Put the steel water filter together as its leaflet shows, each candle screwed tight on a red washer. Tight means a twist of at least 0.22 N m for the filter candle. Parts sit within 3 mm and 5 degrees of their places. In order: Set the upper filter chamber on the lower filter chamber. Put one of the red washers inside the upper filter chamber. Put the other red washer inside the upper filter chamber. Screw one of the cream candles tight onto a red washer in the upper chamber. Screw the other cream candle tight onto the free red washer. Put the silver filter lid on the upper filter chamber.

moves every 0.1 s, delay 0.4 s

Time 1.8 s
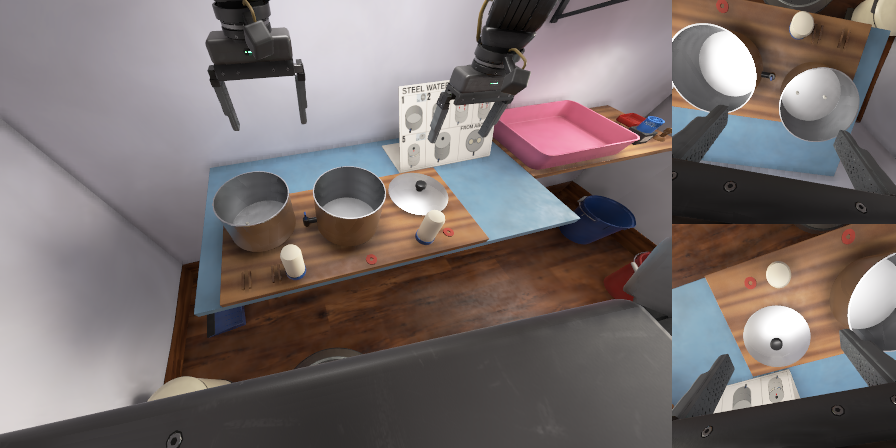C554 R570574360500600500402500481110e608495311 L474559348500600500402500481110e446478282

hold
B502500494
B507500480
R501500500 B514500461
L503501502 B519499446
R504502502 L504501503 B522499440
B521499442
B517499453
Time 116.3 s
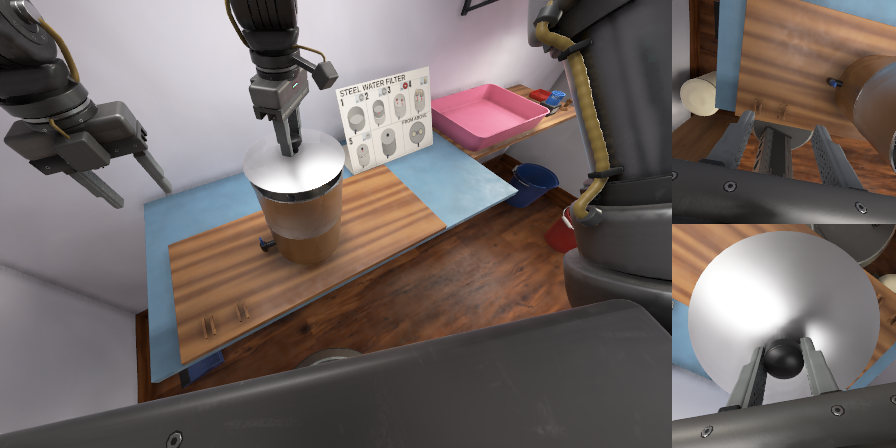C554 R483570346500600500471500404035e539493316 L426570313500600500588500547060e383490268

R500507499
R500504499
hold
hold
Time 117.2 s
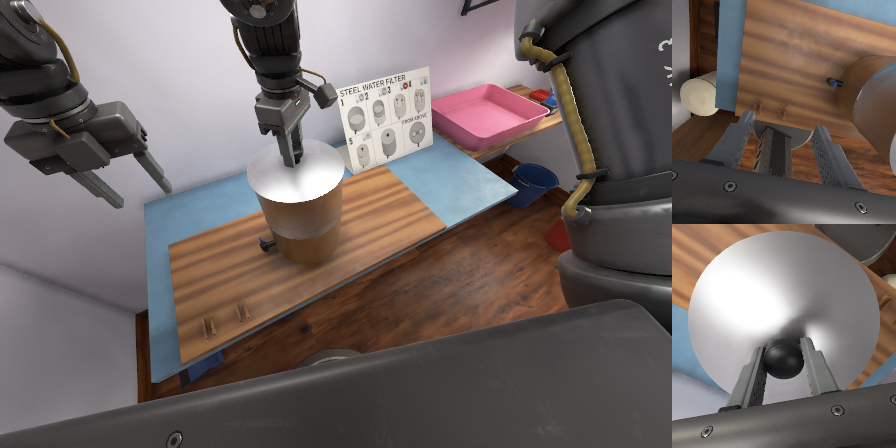C554 R483576346500600500471500404035e540497320 L426570313500600500588500547060e383490268

hold
R501499500
R501492500
R501481500
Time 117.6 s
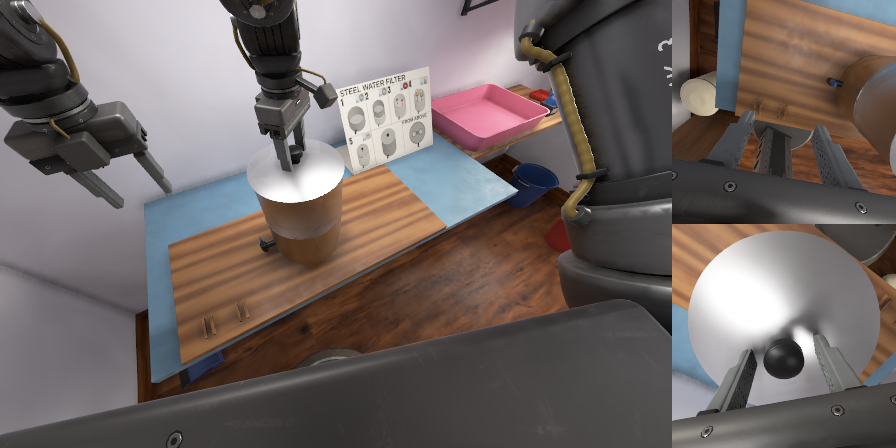C554 R483577346500600500471500404060e540497320 L426570313500600500588500547060e383490268

R503467501
R507457501e499475477
R514454503e503470472
R521456506e507472473
R531461509
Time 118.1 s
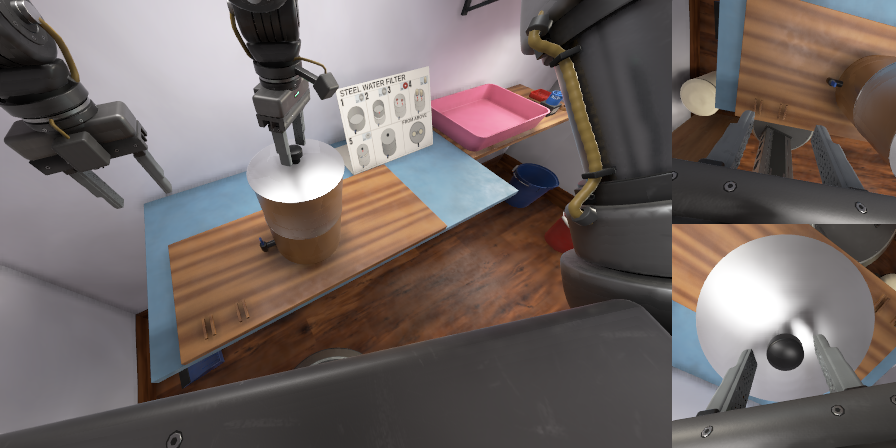C554 R483570346500600500471500404060e540493316 L426570313500600499588500547060e383490268

R539468512
R546475515
R550483515
R553491515
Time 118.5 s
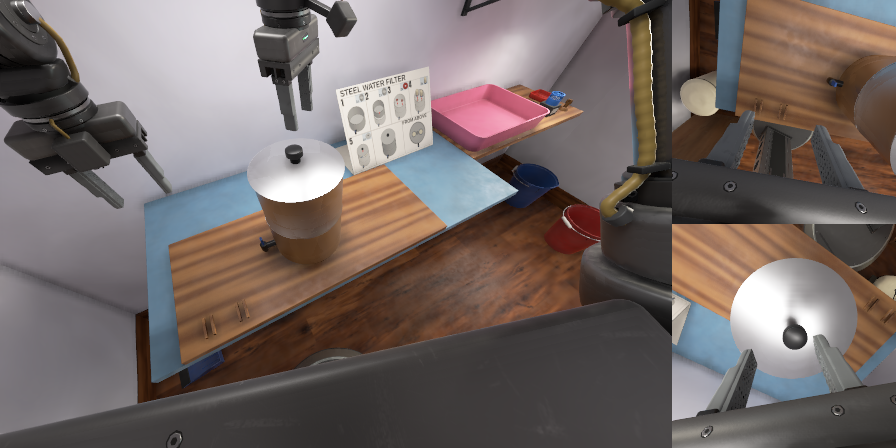C554 R491552349500600500471500404060e543482307 L426570313501600500588500547060e383490268

R554498516
R552505516
R547511514
R534516510
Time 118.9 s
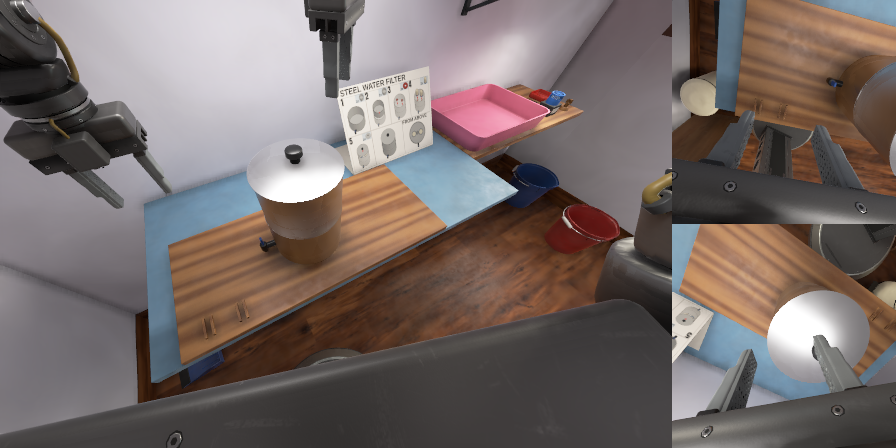C554 R511544354499600500471500404060e555478305 L426570313501600500588500547060e383490268

R521516506
R508510502
hold
hold
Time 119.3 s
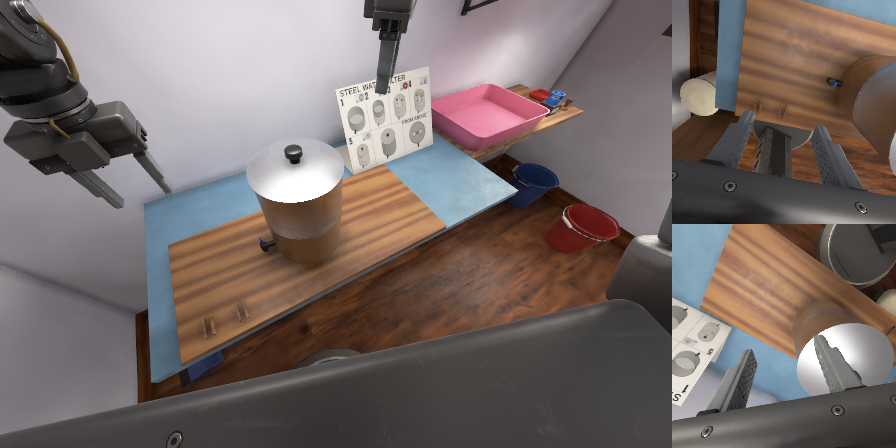C554 R529548360499600500471500404060e568479307 L426570313500600500588500547060e383490268

hold
hold
hold
hold
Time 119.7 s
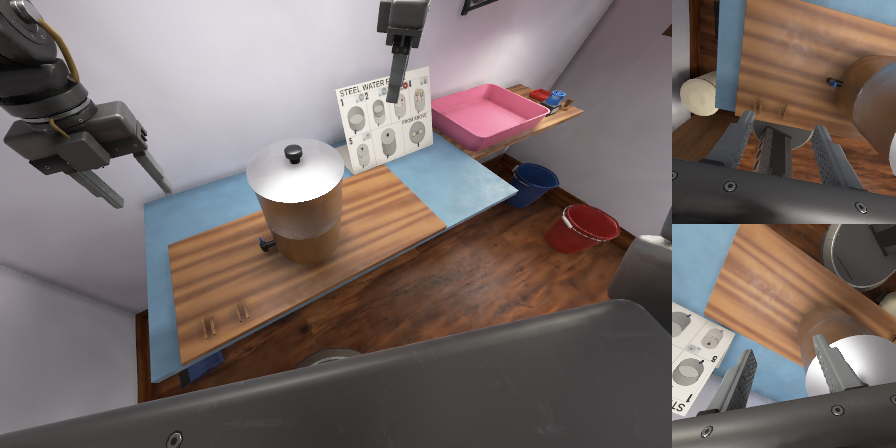C554 R531551360500600500471500404060e571480308 L426570313501600500588500547060e383490268

hold
hold
hold
hold
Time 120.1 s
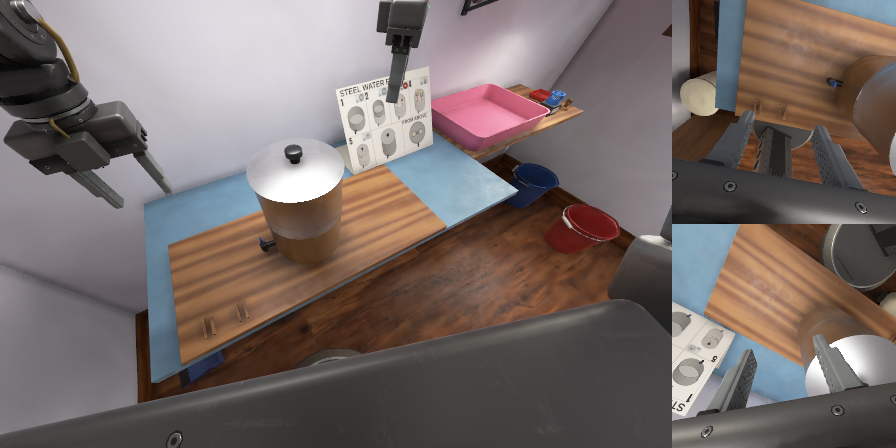C554 R531551360500600500471500404060e571480308 L426570313500600500588500547060e383490268

hold
hold
hold
hold
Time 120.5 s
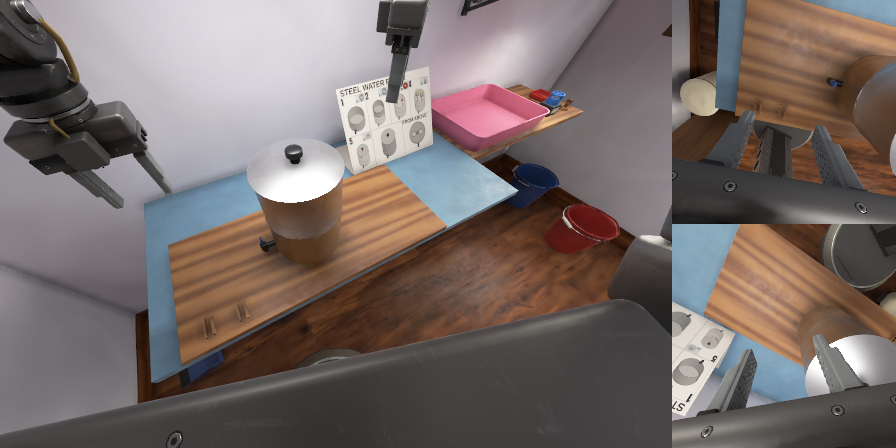C554 R531551360500600500471500404060e571480308 L426570313500600500588500547060e383490268

hold
hold
hold
hold
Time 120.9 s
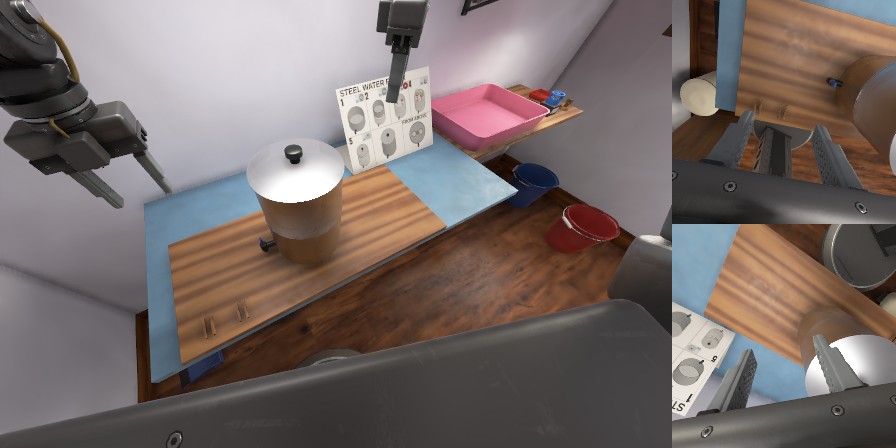C554 R531551360500600500471500404060e571480308 L426570313500600500588500547060e383490268

done
